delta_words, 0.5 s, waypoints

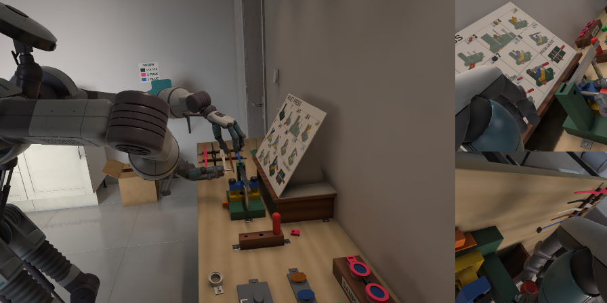R -62 451 1143, 100 0 8, -7 50 86, 10, tips 22 42 152, 34 75 154, 9 70 154. L -10 410 1276, 23 96 -17, -78 29 56, 36, tips 21 -30 153, 33 -86 155, 9 -86 154. Base. Camera 580, -2 31 95, 100 6 0

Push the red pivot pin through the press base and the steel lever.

R right 5 up 2 away 1 tipleft 2 close 10t500509498i499492497m500497499 L right 0 tipaway 0 open 1t500500500 B500500500
